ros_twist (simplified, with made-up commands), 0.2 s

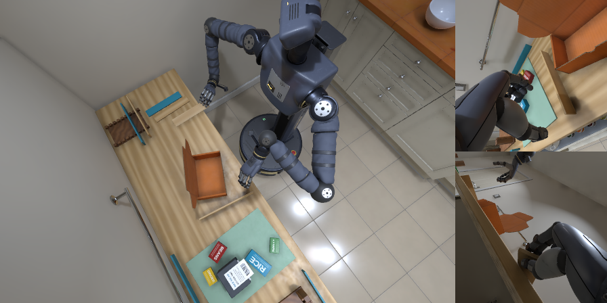R 370 -307 817, 88 38 -28, 0 58 81, 2, tips 18 38 124, 23 56 126, 5 55 125, -13 53 122, -27 52 109. L 446 247 996, 8 42 -90, -100 4 -7, 75, tips 15 -2 125, 21 -91 125, 4 -92 125, -13 -92 122, -27 -92 108. Base. Camera 610 376 1995, -14 -28 -95, -82 58 -5

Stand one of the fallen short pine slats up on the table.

right_twist: {linear: {x: 0.000, y: -0.003, z: 0.009}, angular: {x: -0.68, y: 0.01, z: -0.01}}
right_gripper: {position: 0.000}
right_thumb: {thumb_x: 0.000, thumb_y: 0.000, thumb_z: 0.000}
right_index: {index_x: -0.004, index_y: -0.004, index_z: -0.005}
right_middle: {middle_x: 0.000, middle_y: 0.000, middle_z: 0.000}
right_ring: {ring_x: 0.000, ring_y: 0.000, ring_z: 0.000}
right_little: {little_x: 0.000, little_y: 0.000, little_z: 0.000}
left_twist: {linear: {x: 0.000, y: 0.000, z: 0.000}, angular: {x: 0.00, y: 0.00, z: 0.00}}
left_gripper: {position: 0.075}
left_thumb: {thumb_x: 0.000, thumb_y: 0.000, thumb_z: 0.000}
left_index: {index_x: 0.000, index_y: 0.000, index_z: 0.000}
left_middle: {middle_x: 0.000, middle_y: 0.000, middle_z: 0.000}
left_ring: {ring_x: 0.000, ring_y: 0.000, ring_z: 0.000}
left_little: {little_x: 0.000, little_y: 0.000, little_z: 0.000}
cmd_vel: {linear: {x: 0.000, y: 0.000}, angular: {z: 0.00}}
